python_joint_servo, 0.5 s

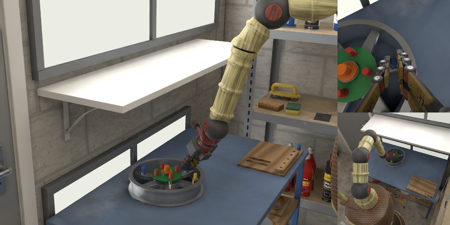R joints -12 49 38 77 -110 33 -22, 712 3 75, 51 -42 -75, -64 -77 0, 13. Torso joints 410. Base. Camera 172 1495 819, 36 -87 -32, -92 -39 2
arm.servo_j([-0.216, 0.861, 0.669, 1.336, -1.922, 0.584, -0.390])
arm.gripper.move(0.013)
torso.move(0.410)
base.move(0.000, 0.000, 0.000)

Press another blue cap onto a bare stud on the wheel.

arm.servo_j([-0.218, 0.855, 0.673, 1.337, -1.929, 0.587, -0.380])
arm.gripper.move(0.028)
